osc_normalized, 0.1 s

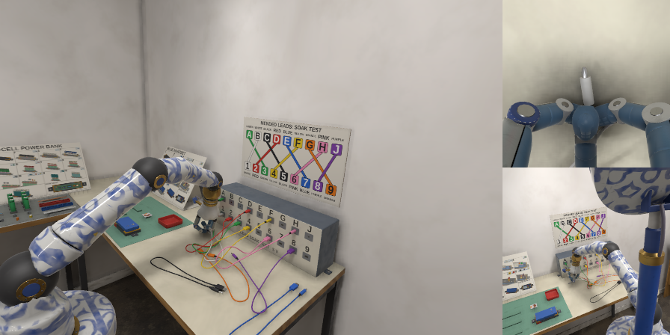R 646 156 11, 3 21 -98, 92 -40 -6, 9, tips 0 -4 132, 7 9 132, 19 -11 104. Base. Camera 30 -677 561, 70 67 -24, 70 -71 6

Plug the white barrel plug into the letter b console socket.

[0.000, 0.000, 0.065, 0.000, 0.000, 0.000, 1.00, 0.000, 0.000, 0.000, 0.000, 0.000, 0.000, 0.000, 0.000, 0.000, 0.000, 0.000, 0.000]
